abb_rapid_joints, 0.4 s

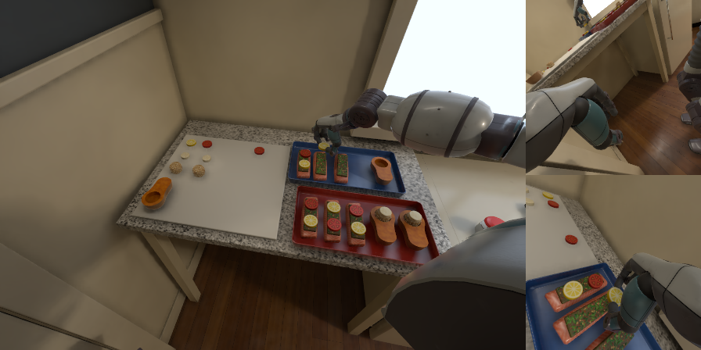R joints 43 77 -47 102 59 -47 29, 641 -530 976, 0 -1 -100, 100 0 0, 20, tips 24 30 133, 25 86 135, 9 54 86. L joints -29 29 8 130 61 -65 -56, 271 244 787, 5 -7 -100, -49 87 -8, 35, tips 22 -30 153, 30 -85 155, 6 -86 154. Torso joints 560. Base. Head -25 46. Camera 113 -34 1541, 63 -29 -72, -42 -91 0
T_ROB_R: MoveAbsJ [43.1,77.2,-46.7,101.6,59.0,-47.0,29.4], vmax, fine, tool0;
T_ROB_R: g_MoveTo 19.9;
T_ROB_R: Set_thumb [23.9,29.6,132.7];
T_ROB_R: Set_index [25.2,85.9,135.0];
T_ROB_R: Set_middle [8.5,54.0,85.6];
T_ROB_L: MoveAbsJ [-28.5,28.6,8.4,129.8,60.6,-64.7,-55.5], vmax, fine, tool0;
T_ROB_L: g_MoveTo 34.9;
T_ROB_L: Set_thumb [21.8,-30.2,153.1];
T_ROB_L: Set_index [29.8,-85.3,155.0];
T_ROB_L: Set_middle [6.0,-85.7,154.4];
Set_torso [559.7];
Set_base [0.0,0.0,0.0];
Set_head [-24.9,46.0];

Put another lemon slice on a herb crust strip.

T_ROB_R: MoveAbsJ [41.6,75.7,-47.3,100.3,56.9,-45.3,30.2], vmax, fine, tool0;
T_ROB_R: g_MoveTo 18.5;
T_ROB_R: Set_thumb [23.8,30.3,132.3];
T_ROB_R: Set_index [25.2,84.2,134.6];
T_ROB_R: Set_middle [8.5,54.0,85.5];
T_ROB_L: g_MoveTo 34.7;
T_ROB_L: Set_thumb [21.7,-30.4,153.1];
T_ROB_L: Set_index [30.6,-86.0,154.2];
T_ROB_L: Set_middle [6.0,-85.5,154.3];
Set_base [0.0,-0.1,0.0];
Set_head [-24.8,46.0];
